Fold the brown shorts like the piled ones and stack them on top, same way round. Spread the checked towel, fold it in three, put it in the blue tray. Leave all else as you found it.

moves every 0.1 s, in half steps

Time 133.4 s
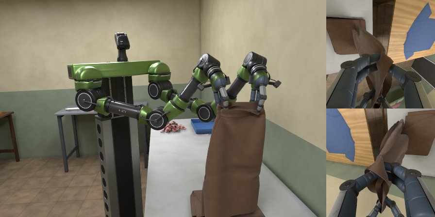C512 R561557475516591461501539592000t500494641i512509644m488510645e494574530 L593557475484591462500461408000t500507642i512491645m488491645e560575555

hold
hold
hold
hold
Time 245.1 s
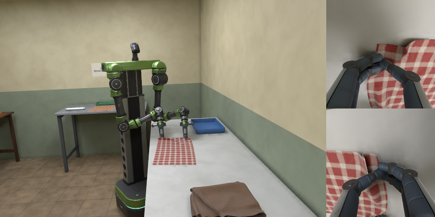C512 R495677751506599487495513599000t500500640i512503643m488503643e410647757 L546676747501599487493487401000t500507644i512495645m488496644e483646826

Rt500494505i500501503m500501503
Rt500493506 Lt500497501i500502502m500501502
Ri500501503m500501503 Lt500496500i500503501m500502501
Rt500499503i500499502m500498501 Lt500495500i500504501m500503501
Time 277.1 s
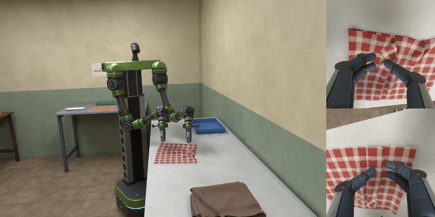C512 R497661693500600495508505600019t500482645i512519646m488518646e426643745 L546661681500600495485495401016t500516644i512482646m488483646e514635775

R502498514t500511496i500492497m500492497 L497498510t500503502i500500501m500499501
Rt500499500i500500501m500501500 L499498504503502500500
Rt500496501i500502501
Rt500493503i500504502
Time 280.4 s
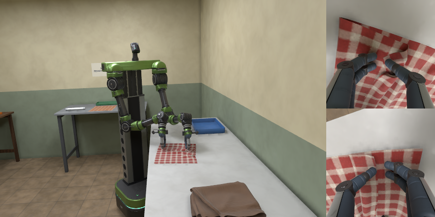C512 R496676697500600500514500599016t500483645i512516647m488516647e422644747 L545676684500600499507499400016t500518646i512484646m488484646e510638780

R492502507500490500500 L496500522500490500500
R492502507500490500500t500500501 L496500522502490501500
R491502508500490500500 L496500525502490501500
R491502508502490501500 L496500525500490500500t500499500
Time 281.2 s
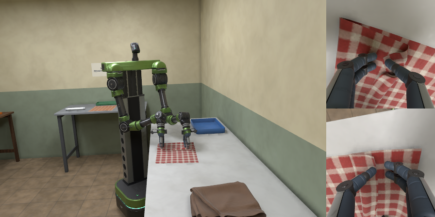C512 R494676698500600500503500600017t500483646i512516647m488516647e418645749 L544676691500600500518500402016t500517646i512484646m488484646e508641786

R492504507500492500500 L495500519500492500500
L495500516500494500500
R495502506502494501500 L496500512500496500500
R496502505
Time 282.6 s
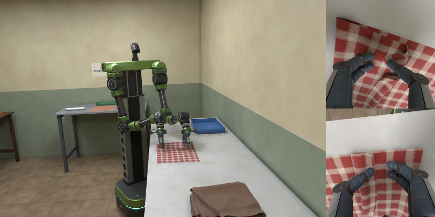C512 R493676698500600500498500600025t500479645i512521646m488520647e417646749 L544676694500600500522500403026t500522644i512479646m488479646e507642788

R498502493t500488501i500510500m500507500 L500500493t500510501i500490501m500490501
R499502492t500488500i500509500 L502502494t500511501i500490500m500490500
R499502492t500489500i500503500m500504500 L502502494t500509501i500491500m500492500
R499502492t500489500i500502500m500505500 L500502493t500511500i500491499m500491499
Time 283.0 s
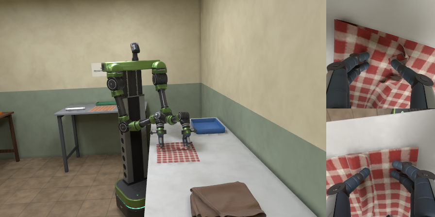C512 R493676697500600501499499600045t500468645i512532646m488528647e418645748 L544676693500600501522501403046t500531645i512468647m488468647e507641786

R498502493t500491501 L500502493m500493500
R498502493t500491501i500503501m500505500 L500502493t500511500i500496500
R498502493m500504500 L500502493t500504500i500500501m500499500
R498504493t500492500i500505500m500505500 L500500493t500499500i500503500m500503500
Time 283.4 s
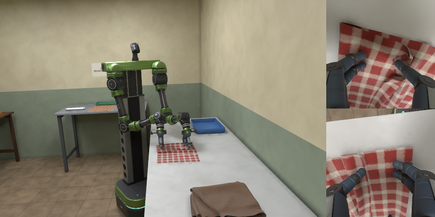C512 R493676696500600501499499600056t500460645i512533647m488533647e418645748 L544676691500600501522501403059t500539645i512462646m488462646e508641785

R498504493t500494500m500504500 L500500493t500497500i500503500m500502500
R499504492t500493500i500507500m500506500 L502502494t500501500i500499500m500499500
R499502492i500506500 L502502494500502500500t500504500i500497500m500497500
R498502493t500493500i500509500m500506500 L500500493t500506501i500496500m500496500
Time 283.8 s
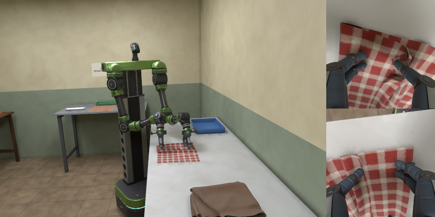C512 R493676694500600501499499600066t500455645i512538646m488538647e419645748 L545676690500600501522501402057t500537645i512462646m488463646e508640784

R498502493i500508500 L500500493t500508501i500494500m500494500
R498502493t500493500i500510500m500506500 L500502493t500508501
R498502493m500504500 L502502494t500511500i500494500m500494500
R498502493t500493500i500508500m500506500 L502502494t500509500i500497500m500497500
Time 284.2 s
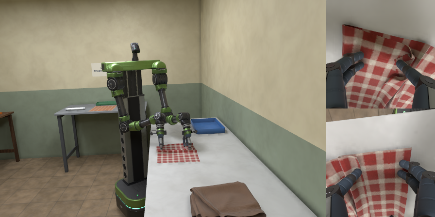C512 R493676693500600501499499600078t500450645i512547647m488543647e419645747 L545676689500600501521501402068t500543645i512457646m488457646e509640783

R498502493t500495500i500504500m500504500 L502502494t500512500i500495500m500495500
R499502492500502500500t500494500m500506500 L500502493t500510500
Ri500499500m500504500 L500502493t500512499i500493500m500494500
R498502493t500495500i500502500m500505500 L500502493500500500500t500510499i500493500
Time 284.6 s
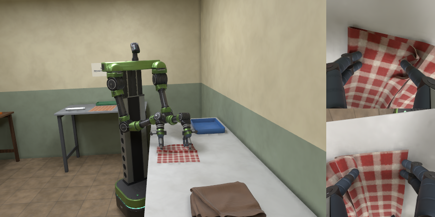C512 R493676692501600501499499600088t500445645i512551647m488549647e419645747 L545676688500600501521501402081t500552645i512453646m488453646e509639782

R498502493m500504500 L502502494t500511499i500491500m500493500
R498502493t500494500i500504500m500505500 L502502494t500509499i500490500m500493500
R498502493m500504500 L502502494t500509499i500488499m500491500
R498502493t500494500i500505500m500506500 L499502494t500508499i500487499
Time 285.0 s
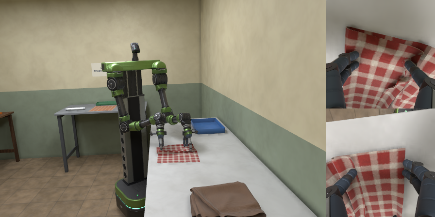C512 R493676690501600500499500600096t500440645i512554647m488554647e420645747 L545676686500600501521501402097t500560645i512447647m488446646e509639781

R498502493m500504500 L499502494t500507500i500487499
R498502493t500494500i500506500m500506500 L499502494500502500500t500508499i500485498m500496500
R498502493m500504500 L502502494t500505500i500486498
R498502493t500494499i500505500m500505500 L501502496t500505500i500485497m500495500
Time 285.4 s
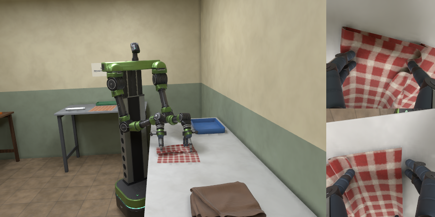C512 R493676689501600500499500600107t500435645i512559647m488559647e420645746 L545676685500600500521500402110t500567644i512439647m488440646e510638780

R498502493i500504500 L501502496i500487497
R498502493 L501502496t500502500
Rt500499500 Lt500500501i500494499m500502501
Lt500492502i500505501m500506501
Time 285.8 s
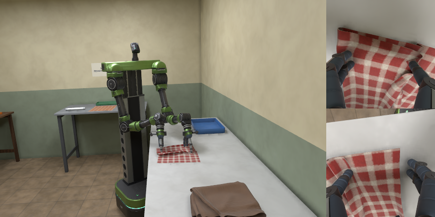C512 R493676688500600500499500600113t500432645i512563647m488562647e420645746 L546676684500600500520500402116t500569645i512433646m488437647e510638779

R498500499t500501501 Lt500484503i500512502m500512501
Lt500477503i500518502m500516501
Rt500502501 Lt500478502i500516502m500514501
Rt500502500 Lt500487500i500509500m500508500
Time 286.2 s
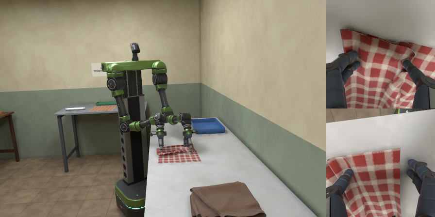C512 R493676688500600500499500600112t500433646i512563647m488562647e420645746 L546675683500600499520499402087t500554648i512448648m488452648e510638779

Rt500502500
Rt500503500 Lt500497499i500502499m500501499
Lt500498499i500502499m500501499
hold
R499498502t500504501i500499500m500499500 L499502504t500499500i500500499m500500499
R499494502t500510502i500493501m500494501 L499496504503502500500t500503500i500495500m500494500
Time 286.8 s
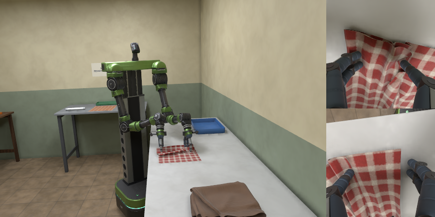C512 R493676688500600500499500600111t500435645i512563647m488562647e420645746 L546676683500600500520500402079t500550646i512452647m488456647e510638779

R500486503500500500500t500503501i500499500m500499500 L498490506t500504500i500494500m500491500
R500478503t500512501i500492501m500492501 L500480507500504500500t500505500i500493500m500490500
R499474504t500501499i500499499m500499499 L498474509t500500499i500500499m500498500
R499474504500498500500t500505500i500496500m500496500 L498472509t500498500
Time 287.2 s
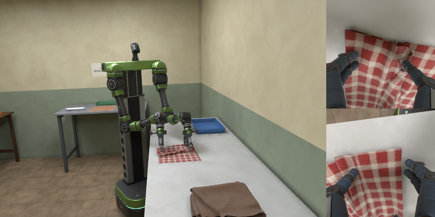C512 R493673688500600500499500600095t500445646i512557647m488556648e421645745 L546673684500600500519500402091t500555646i512446647m488447647e510638779

R499478504t500513500i500489500m500489500 L498478509500502500500t500496500i500504500m500504500
R502484504t500501500i500499500m500500499 L498484509500504500500t500496500
R502488504500498500500t500509500i500493500m500493500 L500488510t500488500i500509500m500509500
R502490504t500497499i500500499m500500499 L499490512500504500500t500499500i500501500m500501500
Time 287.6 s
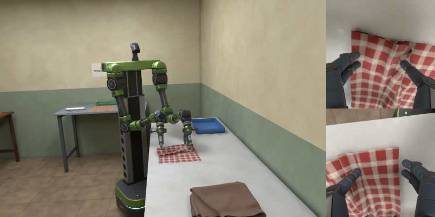C512 R493670688500600500498500600086t500450646i512552647m488552647e422644745 L546670686500600500517500401080t500549646i512451647m488451647e510638780

R502490504500496500500t500507499i500494500m500494500 L499490512t500491500i500508500m500508500
R502492504t500499499i500499499m500498499 L498490513t500499500i500502500m500502500
R502492504t500503500i500495500m500495500 L499492514500502500500t500496500i500505500m500505500
R502492504498498499500t500504500 L498492516500504500500t500495500i500504500m500504500
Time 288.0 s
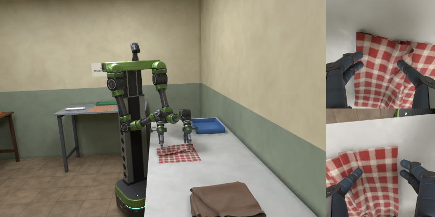C512 R494669689500600501497499600078t500453646i512548647m488548646e422644745 L546669688500600500516500401070t500543646i512456647m488456647e510639781

R502492504t500513499i500491500m500491500 L498492516t500487498i500510499m500510499
R501492506500498500500t500501500i500499500m500499500 L498492516500504500500t500498500i500502500m500502500
R501494506500498500500t500509499i500492500m500492500 L499494514t500490498i500509499m500509499
R502494504t500499500i500497500m500497500 L499494514500502500500t500502500i500501500m500501500
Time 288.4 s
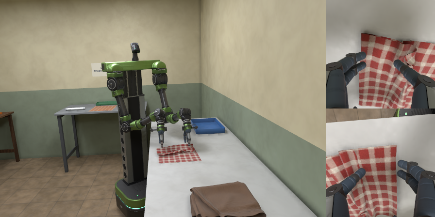C512 R494668689500600500496500600066t500459645i512543647m488542647e423644745 L545668690500600500514500401056t500536645i512462646m488462646e510640783

R502494504500498500500t500504500i500495500m500495500 L499494514500502500500t500498500
R502494504500496500500t500502500i500499500m500499500 L499494514500504500500t500494500i500505500m500505500
Rt500511498i500493499m500493499 L499494514t500499500i500501500m500501500
R500496503t500503500i500497500m500497500 L498496513t500490498i500508499m500508499
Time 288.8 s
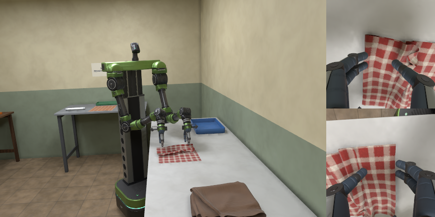C512 R495667690501600500494500600059t500463645i512539647m488539647e423644745 L546667692500600500512500401048t500532645i512466646m488466646e509640784

R500496503500498500500t500504500i500495500m500495500 L499496512500502500500t500499500i500503500m500503500
R500496503t500501501i500495500m500496500 L498496509500504500500t500495500i500504500m500505500
R499498504500498500500t500504501i500495500m500495500 L500496507t500488498i500510499m500510499
R500498503500498500500i500495500m500495500 L498498506t500500501i500500501m500501501
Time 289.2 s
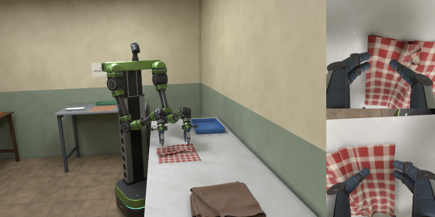C512 R495666690500600500493500600048t500468645i512533646m488533646e423644745 L546666694500600500510500401040t500528644i512470646m488471646e509641785

R499498502t500503500i500495500m500495500 L499498504500502500500t500491498i500509499m500509499
Rt500502500i500495500m500496500 Lt500506502i500499501m500498501
Rt500507498i500495499m500496499 L499498502
Rt500501500i500498500m500498500
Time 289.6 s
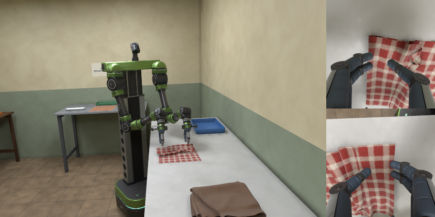C512 R495666690500600500492500600037t500473645i512527646m488527646e423644745 L546666695500600500509500400032t500524645i512475646m488475646e509641786

Rt500505499i500496500m500496500
Rt500498501i500501501m500500501 Li500499500
R498500503 L499500502
R498504503 L499504502
R499510504t500498500i500501500 L499508502500502500500
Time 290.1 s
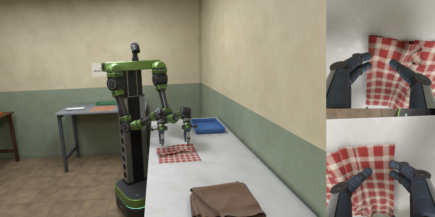C512 R495666690500600500492500600035t500474645i512526647m488526647e423644745 L546666695500600500509500400036t500527645i512474647m488474647e509641786

R499514504500502500500 L498514503
R498520506501502498500 L498520503503502500500
R498524506501502498500 L496524505503502500500
R497526508501502498500 L496526502
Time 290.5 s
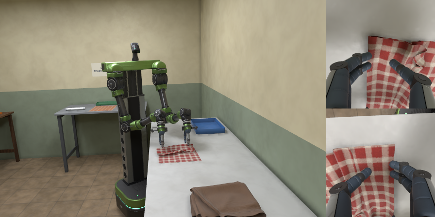C512 R495670691501600501493499600037t500472645i512527647m488526647e422644746 L545670695500600501508501400036t500527645i512474647m488474647e509641786

R498528509 L496528502500502500500
R498526509501502498500 L498526503500502500500
R498524509 L496524505
R498520506501502498500 L496522505500502500500
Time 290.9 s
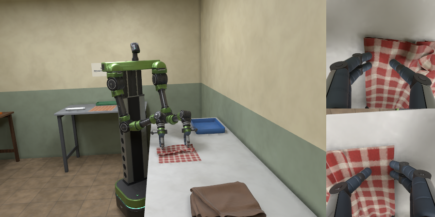C512 R495675693501600501494499600037t500472645i512527647m488526647e420645747 L545674695500600501507501400036t500527645i512474646m488474646e508641787

R499514504 L498516503500502500500
R499508502 L499508502
hold
Rt500503499i500497499m500497499 Lt500497500i500502500m500503500
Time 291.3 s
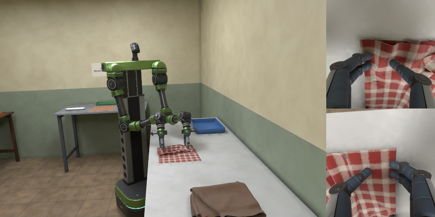C512 R495676693502600501494499600037t500472645i512526646m488526647e419645747 L545676695500600501506501400036t500527645i512474646m488474646e508641788

R498506499t500512497i500490498m500490498 L500506497t500489497i500508498m500508498
R500506497t500522493i500483495m500483495 Lt500480493i500515496m500516496
R498506496t500527489i500478493m500478493 L499506494503500500500t500472487i500522492m500522492
R499502494t500522490i500481494m500481493 Lt500477489i500520493m500519493
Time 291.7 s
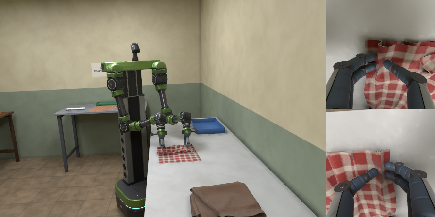C512 R495677692502600502494498600005t500491639i512512642m488512643e419645747 L545677695500600502506502400006t500510639i512486643m488487643e508641787

R499500494t500511496i500488497m500488497 L499500494t500488496i500513497m500512497
R498498496501502498500t500507499i500492499m500492499 L498498496t500496501i500506500m500506500
R498498496t500505500i500494499m500494499 L498498496t500499502i500503500m500504500
R498500496t500508498i500492498m500492498 L498498496t500498501i500504499
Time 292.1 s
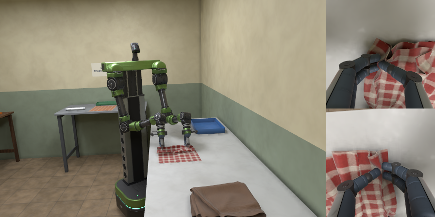C512 R495677691502600502495498600002t500491641i512510644m488510644e420645746 L545677694500600502506502400000t500504639i512491643m488491643e509641786

R499500494502500501500t500506498i500493498m500493498 L499500494t500501502i500502500m500502500
R499500494t500509497i500491497m500491497 L499500494502500501500t500499501i500503500m500504500
R499502494t500508497 L499500494
R499502494t500516492i500486494m500486493 L499500494t500492497i500509497m500509497
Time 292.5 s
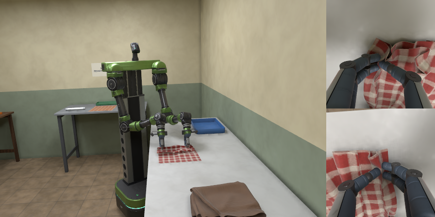C512 R495677690502600503495497600001t500491642i512510644m488510645e421645746 L545677693500600503506503400000t500505641i512492644m488492644e509640785

R499502494i500485494m500485494 L499502494501500498500
R499502494503500500500 Lt500493497i500508497m500508497
L500502497t500495498i500506498m500507498
Rt500515493 Lt500496499i500505499m500505498
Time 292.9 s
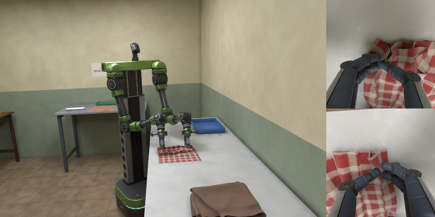C512 R495676690502600504495496600000t500492641i512509644m488510645e421644745 L545677692500600504506504400000t500505641i512492644m488492644e509640784

Rt500514493i500487495m500486494 Lt500497500i500504499m500504499
R499502502t500518491i500484493m500483492 L499502502t500491496i500509496m500509496
Rt500519489i500483492m500482491 Lt500489494i500511495m500512495
Lt500483490i500517492m500517492
Ri500482492 Lt500482489m500518491
Rt500519489 Li500517492
Li500517492
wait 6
R499498502496500499500 L499498502497502500500
R498494503493500500500 L498492503494502501500
